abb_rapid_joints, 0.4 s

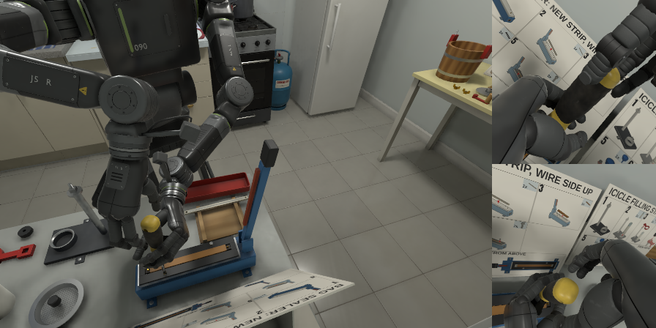R joints 99 30 -109 87 68 -85 106, 553 -200 272, -9 6 -99, 68 -72 -11, 58, tips 15 10 125, 23 83 126, 7 83 125, -10 40 66, -22 40 59. L joints 48 -7 -83 54 132 36 8, 564 -231 190, 40 -90 -17, -92 -40 0, 8, tips 15 -35 125, 24 -58 125, 7 -58 125, -10 -40 66, -22 -39 60. Torso joints 391. Base. Camera 877 -176 659, -63 38 -68, 52 85 -1
T_ROB_R: MoveAbsJ [98.9,30.5,-109.3,87.4,68.3,-84.5,105.8], vmax, fine, tool0;
T_ROB_R: g_MoveTo 57.8;
T_ROB_R: Set_thumb [14.9,10.4,124.9];
T_ROB_R: Set_index [23.4,83.2,125.9];
T_ROB_R: Set_middle [6.7,83.1,125.4];
T_ROB_R: Set_ring [-9.8,40.1,66.1];
T_ROB_R: Set_little [-21.5,39.6,59.3];
T_ROB_L: MoveAbsJ [47.7,-7.4,-82.9,54.4,131.5,35.6,7.8], vmax, fine, tool0;
T_ROB_L: g_MoveTo 8.0;
T_ROB_L: Set_thumb [15.3,-35.5,124.6];
T_ROB_L: Set_index [23.8,-58.5,125.3];
T_ROB_L: Set_middle [6.6,-58.4,125.0];
T_ROB_L: Set_ring [-9.8,-39.9,66.2];
T_ROB_L: Set_little [-21.6,-39.1,59.8];
Set_torso [391.2];
Set_base [0.0,0.0,0.0];

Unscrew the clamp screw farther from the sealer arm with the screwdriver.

T_ROB_R: MoveAbsJ [93.9,20.1,-104.2,67.9,80.4,-104.4,147.8], vmax, fine, tool0;
T_ROB_R: g_MoveTo 58.0;
T_ROB_R: Set_thumb [15.0,9.6,124.8];
T_ROB_R: Set_index [23.4,83.4,125.9];
T_ROB_R: Set_middle [6.7,83.2,125.4];
T_ROB_R: Set_ring [-9.8,40.0,66.0];
T_ROB_R: Set_little [-21.4,39.7,58.6];
T_ROB_L: MoveAbsJ [47.5,-7.6,-83.0,54.1,131.2,35.5,8.1], vmax, fine, tool0;
T_ROB_L: g_MoveTo 7.8;
T_ROB_L: Set_thumb [15.2,-35.0,124.8];
T_ROB_L: Set_index [23.8,-58.4,124.9];
T_ROB_L: Set_ring [-9.9,-40.0,66.3];
T_ROB_L: Set_little [-21.5,-39.1,59.9];
Set_torso [392.3];
